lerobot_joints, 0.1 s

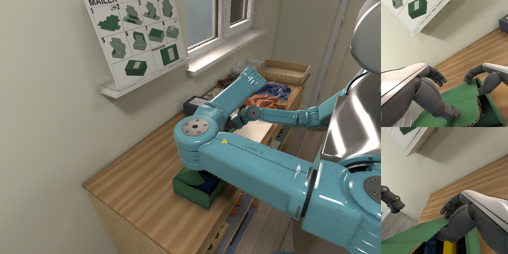R joints 25 33 -30 102 74 -37 56, 512 -72 132, -4 97 -23, 97 -2 -25, 38, tips 13 18 124, 21 71 126, 4 69 125. L joints 94 1 -84 98 53 -111 108, 467 -39 227, 0 0 -100, -94 -34 0, 67, tips 15 -5 124, 21 -87 125, 5 -87 125. Torso joints 305. Base. Camera 167 513 686, 48 -66 -58, -83 -56 -6
{"right_j1.pos": 25.1, "right_j2.pos": 33.4, "right_j3.pos": -29.8, "right_j4.pos": 102.2, "right_j5.pos": 74.3, "right_j6.pos": -36.8, "right_j7.pos": 55.5, "right_grip.pos": 39, "right_thumb_x.pos": 13.2, "right_thumb_y.pos": 17.6, "right_thumb_z.pos": 124.3, "right_index_x.pos": 21.2, "right_index_y.pos": 70.9, "right_index_z.pos": 125.5, "right_middle_x.pos": 4.3, "right_middle_y.pos": 69.4, "right_middle_z.pos": 125.1, "left_j1.pos": 94.5, "left_j2.pos": 1.0, "left_j3.pos": -83.9, "left_j4.pos": 98.0, "left_j5.pos": 52.9, "left_j6.pos": -111.1, "left_j7.pos": 108.3, "left_grip.pos": 70, "left_thumb_x.pos": 15.1, "left_thumb_y.pos": -5.3, "left_thumb_z.pos": 124.4, "left_index_x.pos": 21.0, "left_index_y.pos": -87.4, "left_index_z.pos": 125.4, "left_middle_x.pos": 4.6, "left_middle_y.pos": -87.2, "left_middle_z.pos": 125.1, "t1.pos": 305.4, "forward.pos": 0.0, "left.pos": 0.0, "turn_left.pos": 0.0}

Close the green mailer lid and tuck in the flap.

{"right_j1.pos": 26.9, "right_j2.pos": 33.1, "right_j3.pos": -30.0, "right_j4.pos": 99.7, "right_j5.pos": 78.1, "right_j6.pos": -42.3, "right_j7.pos": 61.5, "right_grip.pos": 75, "right_thumb_x.pos": 17.1, "right_thumb_y.pos": -4.4, "right_thumb_z.pos": 122.3, "right_index_x.pos": 21.2, "right_index_y.pos": 87.9, "right_index_z.pos": 125.5, "right_middle_x.pos": 4.3, "right_middle_y.pos": 86.4, "right_middle_z.pos": 125.1, "left_j1.pos": 94.4, "left_j2.pos": 1.0, "left_j3.pos": -84.0, "left_j4.pos": 98.2, "left_j5.pos": 52.8, "left_j6.pos": -111.1, "left_j7.pos": 108.3, "left_grip.pos": 72, "left_thumb_x.pos": 14.4, "left_thumb_y.pos": -2.9, "left_thumb_z.pos": 124.2, "left_index_x.pos": 21.0, "left_index_y.pos": -87.6, "left_index_z.pos": 125.4, "left_middle_x.pos": 4.6, "left_middle_y.pos": -87.2, "left_middle_z.pos": 125.0, "t1.pos": 305.4, "forward.pos": -0.1, "left.pos": -0.1, "turn_left.pos": 0.0}
